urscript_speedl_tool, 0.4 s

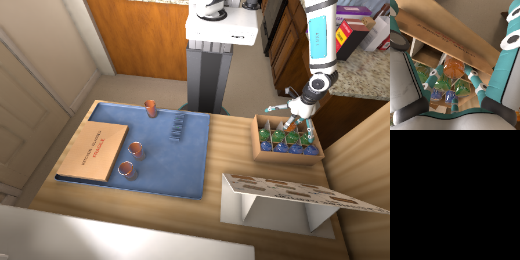R 460 661 496, 0 100 -1, 87 -1 -49, 158, tips 0 -118 127, 111 -36 129, 16 25 153, -69 95 129, -31 -11 153. Base. Camera 1552, 1 83 56, 100 -2 0

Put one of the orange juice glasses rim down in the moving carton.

speedl(in_tool([0.000, 0.000, 0.000, 0.00, 0.00, 0.00]), a=5)
rq_move(0)
set_thumb([0.000, 0.000, 0.000])
set_index([0.000, 0.000, 0.000])
set_middle([0.031, 0.014, 0.004])
set_ring([0.000, 0.000, 0.000])
set_little([-0.026, -0.008, 0.003])
set_base([0.000, 0.000, 0.000])
